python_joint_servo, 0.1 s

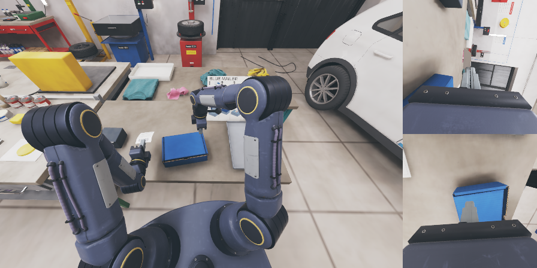R joints -22 41 -13 86 -12 60 -66, 516 -122 1018, -2 0 -100, -100 9 2, 0. L joints -20 45 -26 140 -3 -82 -93, 497 179 1034, 98 -7 -17, 17 -2 99, 0. Torso joints 580. Base. Camera 47 -17 1588, 61 -14 -78, -23 -97 0
right.servo_j([-0.392, 0.708, -0.232, 1.496, -0.216, 1.051, -1.149])
right.gripper.move(0.000)
left.servo_j([-0.353, 0.786, -0.452, 2.445, -0.045, -1.432, -1.614])
left.gripper.move(0.000)
torso.move(0.580)
base.move(0.000, 0.000, 0.000)

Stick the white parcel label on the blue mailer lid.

left.servo_j([-0.527, 0.874, -0.293, 2.442, 0.291, -1.472, -1.670])
